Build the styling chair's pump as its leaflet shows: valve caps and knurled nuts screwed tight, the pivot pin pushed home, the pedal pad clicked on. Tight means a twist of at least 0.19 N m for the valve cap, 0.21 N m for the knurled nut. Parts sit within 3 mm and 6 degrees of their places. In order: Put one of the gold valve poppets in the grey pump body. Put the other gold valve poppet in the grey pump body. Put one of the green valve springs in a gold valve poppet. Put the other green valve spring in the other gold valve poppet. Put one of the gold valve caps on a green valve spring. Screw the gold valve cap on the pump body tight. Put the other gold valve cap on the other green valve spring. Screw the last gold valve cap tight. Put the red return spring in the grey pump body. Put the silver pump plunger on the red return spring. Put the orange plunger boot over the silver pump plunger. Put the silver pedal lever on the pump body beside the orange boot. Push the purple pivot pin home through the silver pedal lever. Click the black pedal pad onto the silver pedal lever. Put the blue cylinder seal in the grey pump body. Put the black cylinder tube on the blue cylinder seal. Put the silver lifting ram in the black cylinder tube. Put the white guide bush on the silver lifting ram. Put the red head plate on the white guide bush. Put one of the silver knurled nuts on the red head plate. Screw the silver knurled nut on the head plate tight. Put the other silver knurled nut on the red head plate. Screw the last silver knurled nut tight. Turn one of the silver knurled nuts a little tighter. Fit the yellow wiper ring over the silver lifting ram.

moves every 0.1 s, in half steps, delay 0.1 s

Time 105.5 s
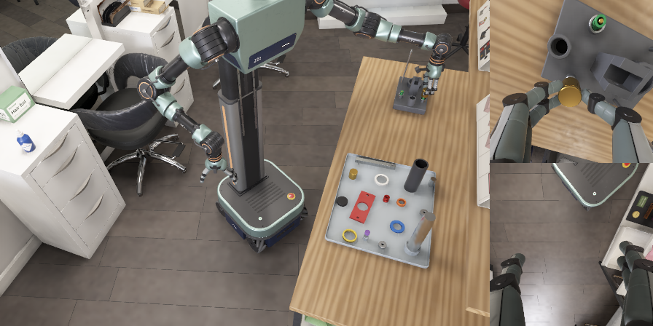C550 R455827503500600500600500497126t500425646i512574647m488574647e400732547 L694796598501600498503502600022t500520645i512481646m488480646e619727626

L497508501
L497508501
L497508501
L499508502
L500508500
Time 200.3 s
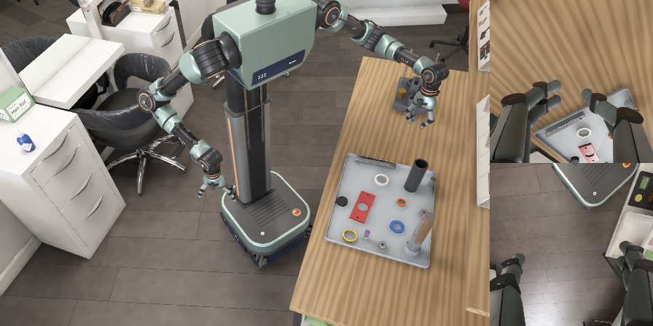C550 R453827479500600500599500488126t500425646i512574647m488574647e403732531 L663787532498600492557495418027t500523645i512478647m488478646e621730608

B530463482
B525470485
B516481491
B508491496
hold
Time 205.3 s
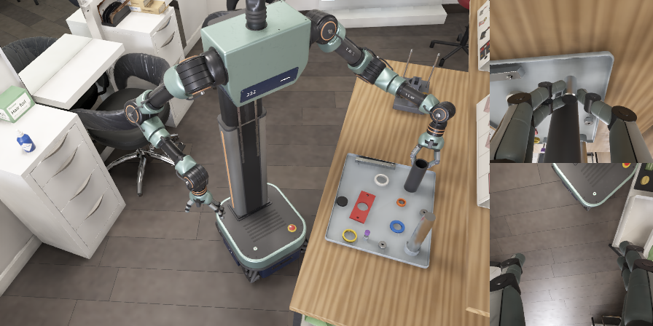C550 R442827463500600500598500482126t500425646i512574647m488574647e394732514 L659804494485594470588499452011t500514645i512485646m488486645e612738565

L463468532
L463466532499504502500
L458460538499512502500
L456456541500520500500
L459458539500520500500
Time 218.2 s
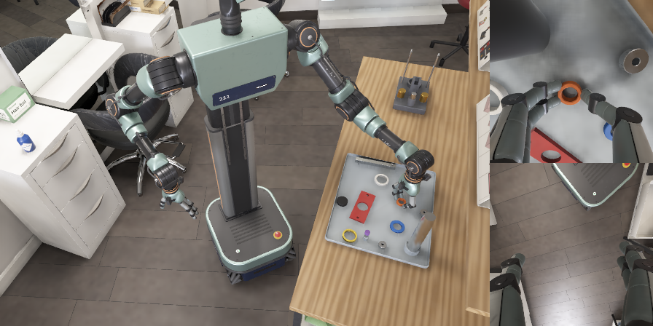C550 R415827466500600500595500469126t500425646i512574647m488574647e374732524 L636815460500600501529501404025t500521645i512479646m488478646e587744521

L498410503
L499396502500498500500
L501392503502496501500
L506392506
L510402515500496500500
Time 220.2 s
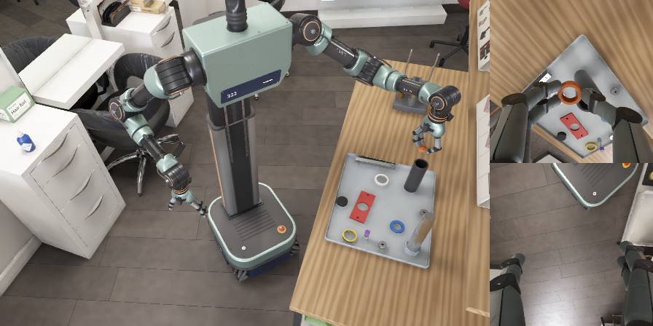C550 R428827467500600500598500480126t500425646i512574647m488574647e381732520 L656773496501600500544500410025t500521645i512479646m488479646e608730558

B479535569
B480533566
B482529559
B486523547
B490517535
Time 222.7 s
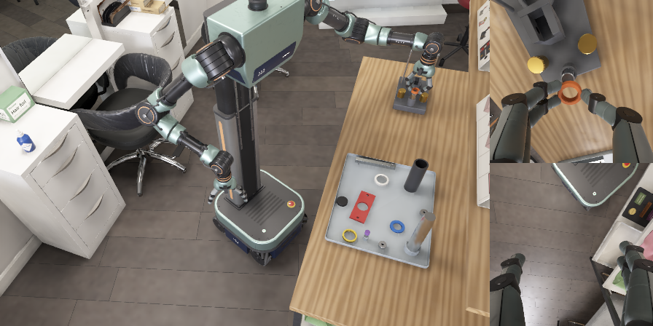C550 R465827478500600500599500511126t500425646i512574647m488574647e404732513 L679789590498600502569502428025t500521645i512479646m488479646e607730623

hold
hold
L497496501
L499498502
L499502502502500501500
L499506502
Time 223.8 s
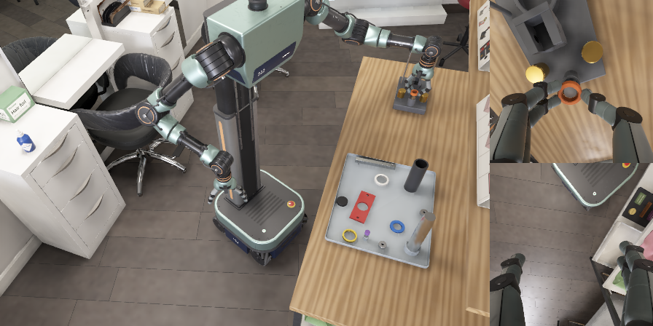C550 R465827478500600500599500511126t500425646i512574647m488574647e404732513 L679793593498600502569503428025t500521645i512479646m488479646e607731622

L497510501
L500510500
L499508502
L497508501
L497508501
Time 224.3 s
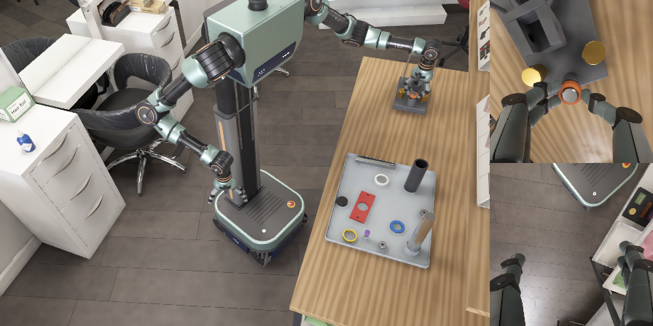C550 R465827478500600500599500511126t500425646i512574647m488574647e404732513 L679796593498600503569503428025t500521645i512479646m488479646e607732621

L498510499
L498508499
hold
hold
hold
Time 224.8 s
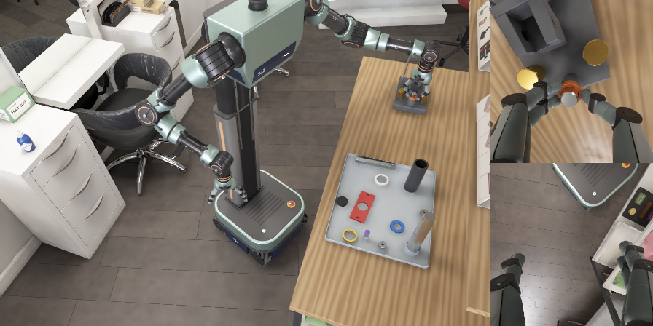C550 R465827478500600500599500511126t500425646i512574647m488574647e404732513 L679799593498600502569503428025t500521645i512479646m488479646e607733619

hold
Lt500493498i500507498m500507498
L499496502500498500500t500497499i500503499m500503499
Lt500501500i500499500m500499500
L497494501500502500500t500502500i500498500m500498500
L497478501500502500500t500503500i500497500m500496500
L497460501t500504500i500496500m500496500
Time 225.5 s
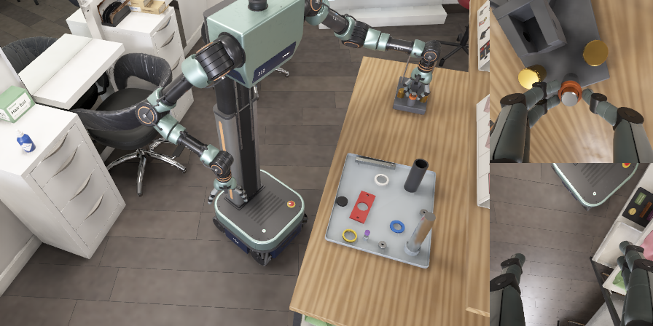C550 R465827478500600500599500511126t500425646i512574647m488574647e404732513 L679798593498600503569504428029t500523645i512477647m488477646e607733620

L493456496500502500500t500504500i500496500m500496500
L488462493500504500500t500496500i500505500m500504500
L473478482499512502500t500495500i500505500m500505500
L459490472499522502500i500505500
L447498463498530499500t500499500i500501500m500501500
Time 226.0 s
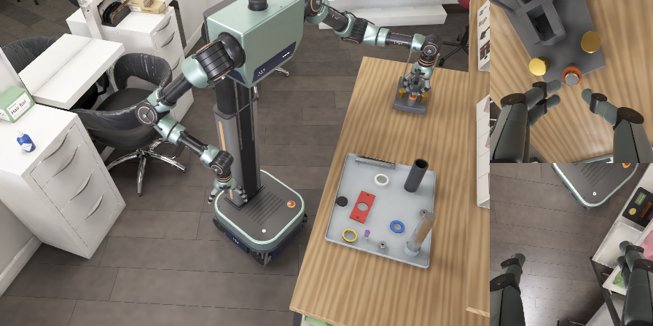C550 R465827478500600500599500511126t500425646i512574647m488574647e404732513 L676790590498600502565503424027t500522645i512479647m488478646e606731624

L441500457498532499500t500496499i500503499m500503499
L450502462497526501500t500499500i500502500m500502500
L465500473499520502500t500497499i500503499
L480500486t500494498i500505499m500505499
Lt500499500i500501500m500501500
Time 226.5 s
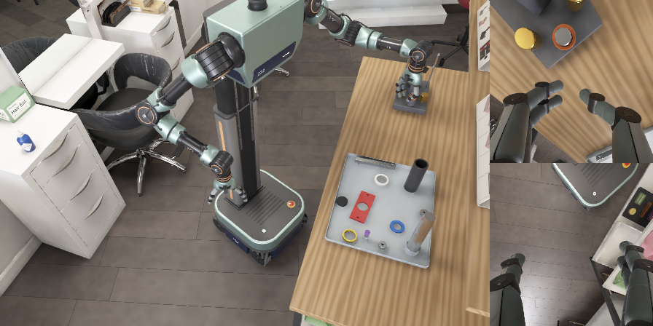C550 R465827478500600500599500511126t500425646i512574647m488574647e404732513 L664790581498600502545503411021t500519645i512482646m488480646e601735627

Lt500502501i500499500
Li500497501
Li500498501 B500499499
B496493490
B489481474
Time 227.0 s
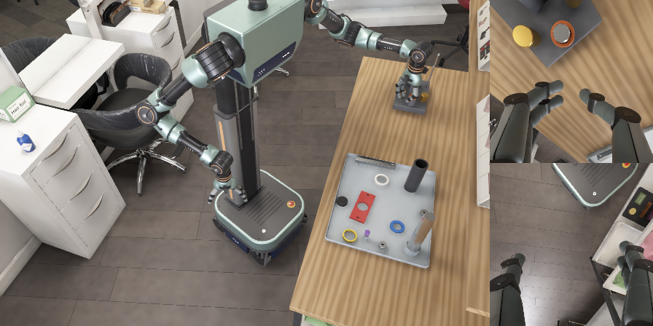C550 R465827478500600500599500511126t500425646i512574647m488574647e404732513 L664790580498600502545503411021t500520645i512481647m488482646e601735626

B481468456
B476459444
B474455439
B474455440
B478462448
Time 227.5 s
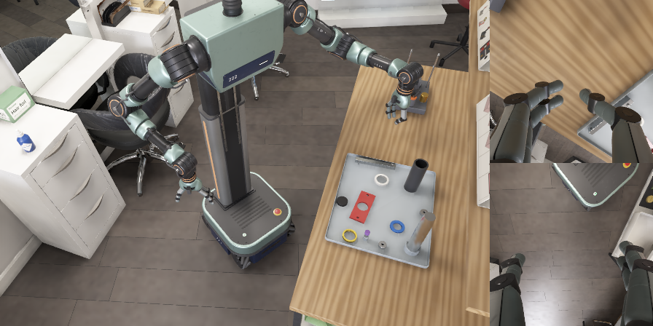C550 R426828479500600500600500492126t500425646i512574647m488574647e377732524 L640789543499600503527503404021t500520645i512481647m488481646e590735604

B484473461
B491486478
hold
hold
hold
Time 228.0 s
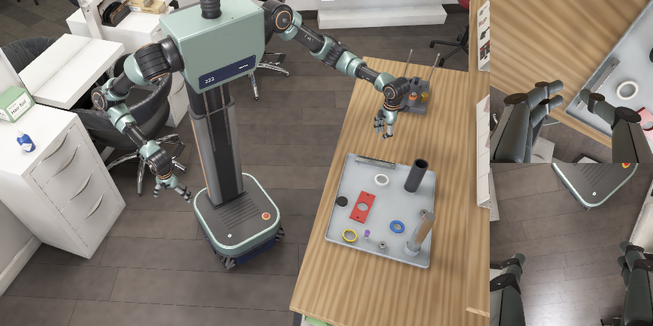C550 R407827484500600500598500482126t500425646i512574647m488574647e359732535 L627790527499600503518503402021t500520645i512481647m488481646e580735588

hold
hold
hold
hold
hold
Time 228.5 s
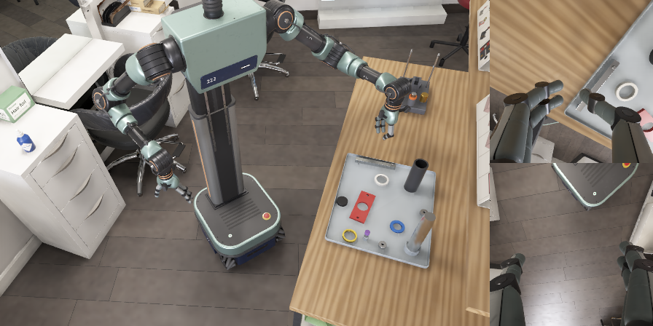C550 R408827483500600500598500483126t500425646i512574647m488574647e359732535 L627790526499600503518503402021t500520645i512481647m488481646e580735588

hold
hold
Lt500504502i500497501m500496502
Lt500514504i500483504m500482505
Lt500536505i500470504m500469505
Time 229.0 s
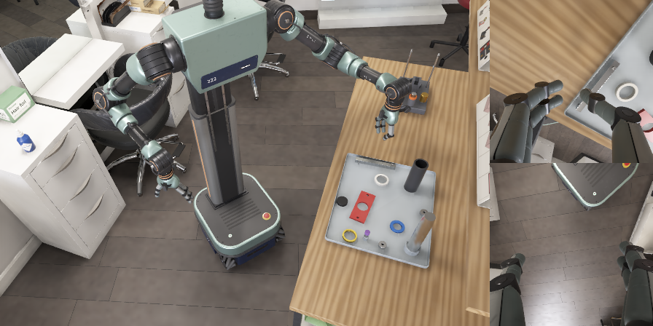C550 R408827483500600500598500483126t500425646i512574647m488574647e359732535 L628790526499600503518503402025t500522646i512479647m488479647e580735588

Lt500547500i500455500m500456500
Lt500540496i500459496m500464497
Lt500522495m500473495
Lt500510496
Lt500504499
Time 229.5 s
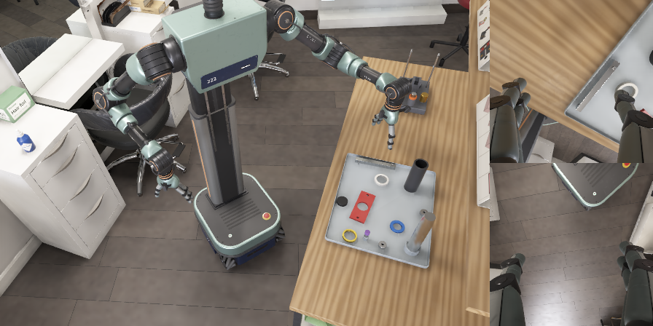C550 R408827484500600500598500483126t500425646i512574647m488574647e359732535 L628790527499600503518503402125t500572647i512428648m488430648e580735588

hold
Li500501500m500500499
L496504495500504500500t500488500i500509500m500509500
L494512487500510500500i500512500m500511500
L490524478498520499500t500490499i500511499m500511499
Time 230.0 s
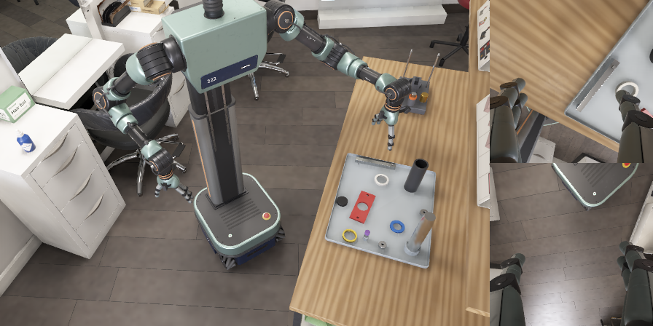C550 R408827484500600500598500483126t500425646i512574647m488574647e359732535 L627791526499600503516503401119t500569647i512432647m488432647e580736588

L486534469498528499500t500493499i500510499m500510499
L484542463498532499500t500494500i500511500m500511500
L482544460498534499500t500494500i500512500m500512500
L482542462498532499500t500494500i500512500m500512500
L482542462498532499500t500493499i500512496m500512496
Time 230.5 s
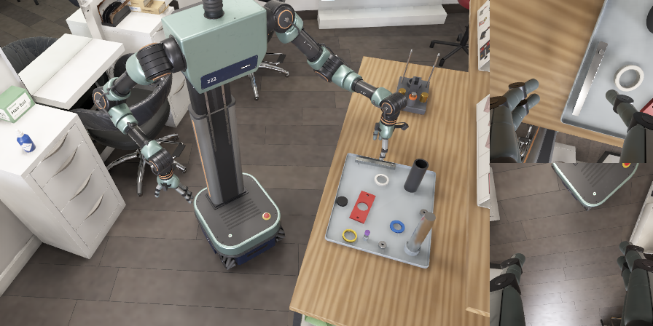C550 R408827483500600500598500483126t500425646i512574647m488574647e359732535 L624802516499600501489501401090t500557646i512449647m488449647e574743578

L486536469498528499500t500493500i500512491m500512491
L489526475498522499500t500492500i500513485m500513485
L494514487498512499500t500491497i500511487m500512487
L498504496498504499500t500491493i500510492m500511492
Lt500491490i500510497m500510497
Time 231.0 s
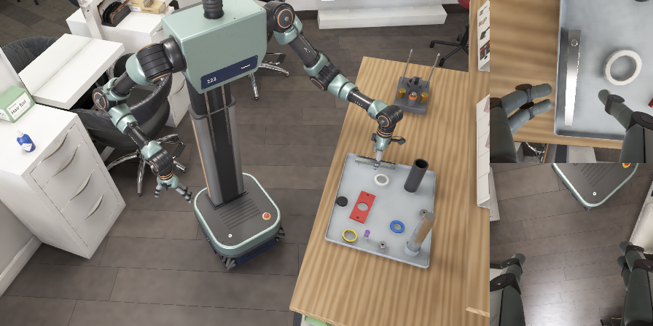C550 R408827483500600500598500483126t500425646i512574647m488574647e359732535 L621809510500600500470500405058t500545644i512469632m488469632e569746570

Lt500487487i500511500m500510500
Lt500489490i500505500m500505500
Lt500491494i500505500m500505500
Lt500494498
Lt500495500
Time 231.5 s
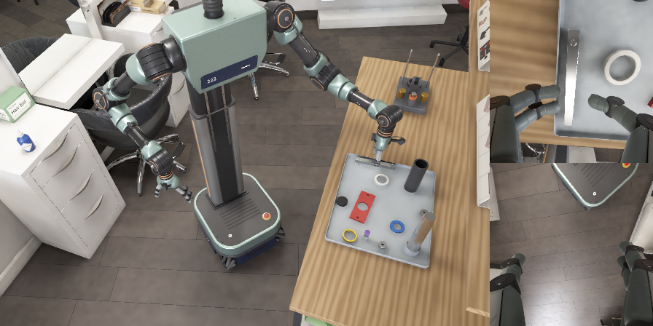C550 R408827483500600500598500483126t500425646i512574647m488574647e359732535 L621809509500600500470500405032t500529630i512479631m488479631e569746570

Lt500494500
L498504503t500496499
L498522503500502500500t500498499
L498536503t500498499i500502500m500501500
L499534502t500495498i500504498m500504498
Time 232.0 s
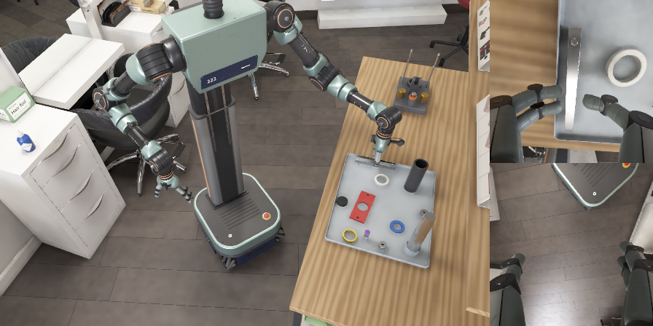C550 R408827484500600500598500483126t500425646i512574647m488574647e359732535 L621813510500600500469500405024t500523629i512481630m488481630e569746570

L502524501t500499500i500501500m500501500
Lt500499501i500499501m500499501
L499500502
hold
Li500499500m500499500
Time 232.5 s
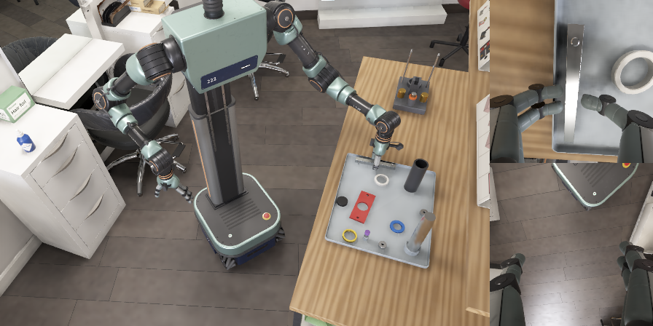C550 R408827483500600500598500483126t500425646i512574647m488574647e359732535 L621817510500600500469500405021t500521629i512482631m488482631e568747568

Lt500495500i500505500m500505500
hold
Lt500495500i500505500m500505500
Lt500496500i500505500m500505500
Li500505500m500505500
Lt500501499i500502499m500502499
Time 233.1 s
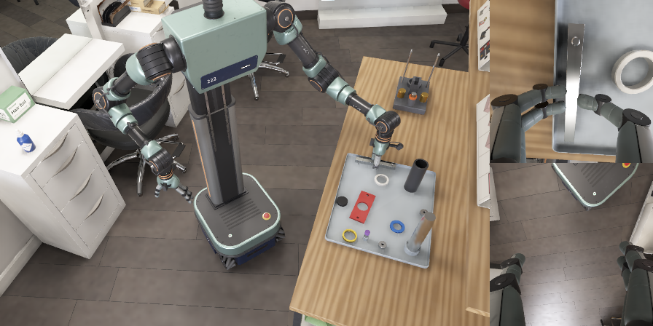C550 R408827483500600500598500483126t500425646i512574647m488574647e359732535 L621817510500600500469500405011t500515630i512486631m488486631e568747568

Lt500499498i500503498m500502498
Lt500496498i500504498m500504498
Lm500503499
hold
hold
hold
L498498499
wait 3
Lt500496497i500505497m500504498
hold
Lt500495497m500505498
L499498502
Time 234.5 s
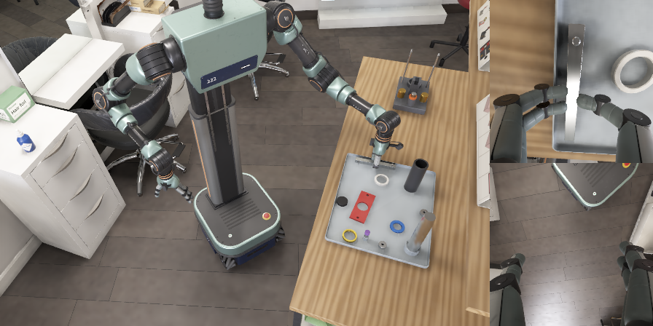C550 R408827484500600500598500483126t500425646i512574647m488574647e359732535 L621817510500600500469500405010t500515629i512488631m488488631e568747568

Lt500493496i500506497m500506497
hold
Lt500492496i500507497m500507497
hold
Lt500491495i500508496m500508496
hold
Lt500490494i500509496
hold
Lt500489493i500510495m500509495
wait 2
L495496493t500488492i500511494m500510494
L494492483
L491492472t500487491m500511494
L488494468
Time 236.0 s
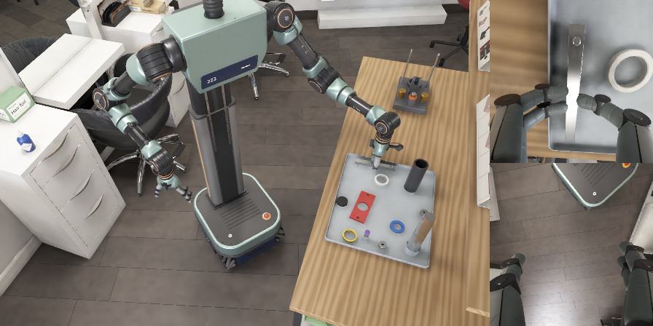C550 R408827484500600500598500483126t500425646i512574647m488574647e359732535 L620816507500600500469500405009t500515630i512488631m488488631e568747567

L489496475t500485490i500512493m500512494
L494502487t500489493i500509495m500509495
L497502498t500496498i500503499m500503499
Lt500501500i500499500m500499500
Lt500503500i500498500m500498500
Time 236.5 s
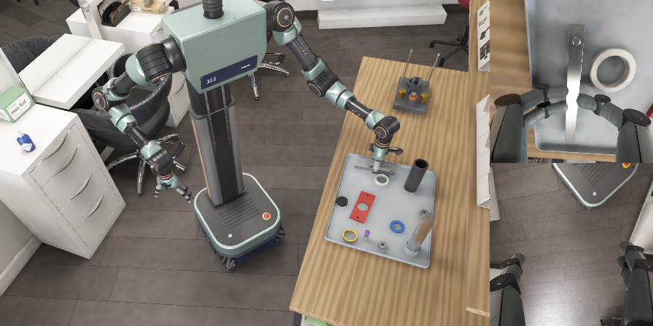C550 R408827484500600500598500483126t500425646i512574647m488574647e359732535 L619816503500600500469500405009t500515630i512488632m488488631e566747562

Lt500504500i500496500m500496500
Lt500505500i500495500m500495500
Lt500505500i500492500m500493500
Lt500503499i500494499
hold
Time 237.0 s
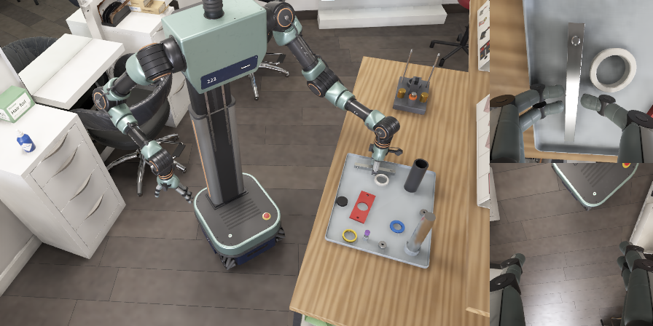C550 R408827483500600500598500483126t500425646i512574647m488574647e359732535 L619817503500600500469500405021t500521630i512482631m488482631e566747561

Li500499500
Lm500500499
L500504500
L499508502
L499510502
L499510502t500499500
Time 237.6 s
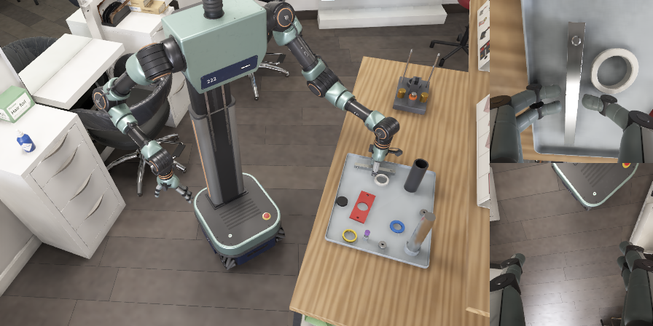C550 R408827483500600500598500483126t500425646i512574647m488574647e359732535 L619818503500600500469500405024t500522629i512480631m488480630e566747561

hold
L499500502
hold
Lt500495500i500506499m500505500
hold
hold
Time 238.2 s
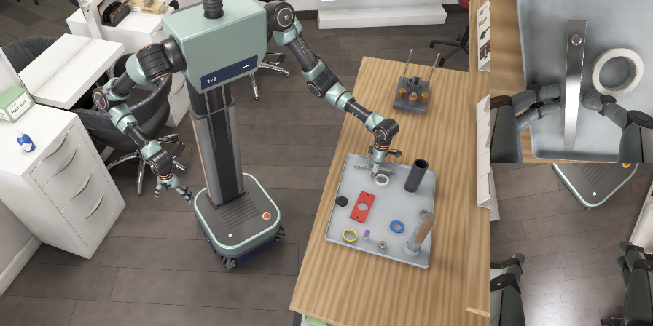C550 R408827483500600500598500483126t500425646i512574647m488574647e359732535 L619820503500600500469500405022t500520629i512481631m488481630e566747561

Lt500497500i500505500m500505500
Lt500502500i500505500m500505500
Lt500502500i500500501m500500501
Lt500496497i500503498m500503498
Lt500488493i500507495m500507495
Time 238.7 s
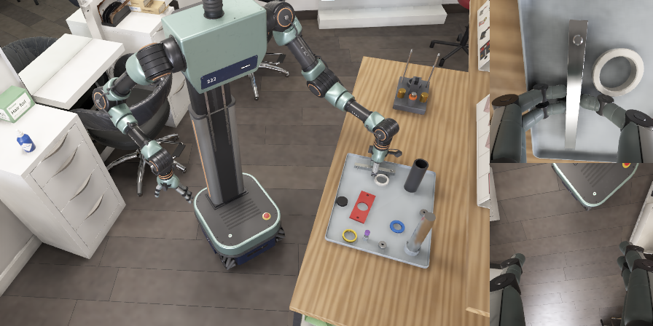C550 R408827483500600500598500483126t500425646i512574647m488574647e359732535 L619820503500600500469500405014t500518629i512487631m488487631e566747561

Lt500484491i500511493m500511493
Lt500487492
Lt500486493i500512494m500512494
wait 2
L501480503
L501462505500502500500
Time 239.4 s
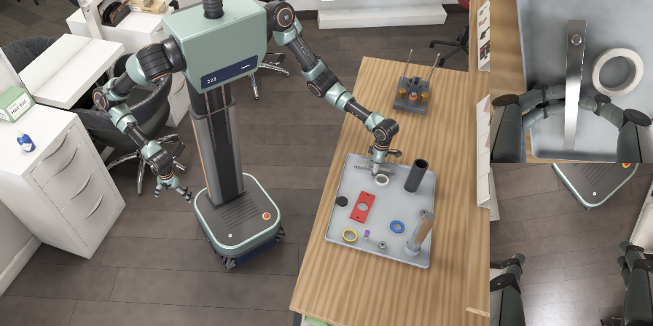C550 R408827483500600500598500483126t500425646i512574647m488574647e359732535 L619820503500600500469500405010t500515629i512487630m488487630e566747561

L504452514500516500500
L507450525500532500500
L514442540500548500500
L520434550500560500500
L521434556500566500500
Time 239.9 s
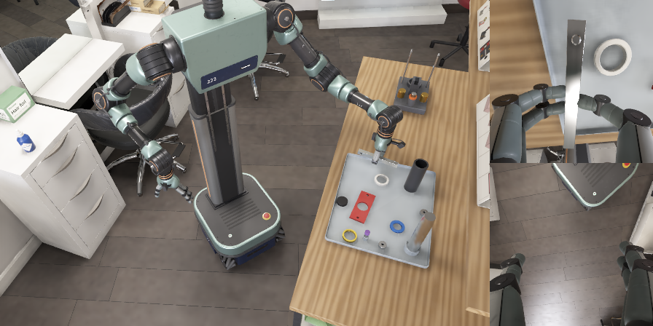C550 R408827483500600500598500483126t500425646i512574647m488574647e359732535 L621807509500600500444500417010t500515629i512487630m488487630e569746568

L521432556500568500500
L520434553500566500500
L517440547499560502500
L513450537502548501500
L509464528502534501500
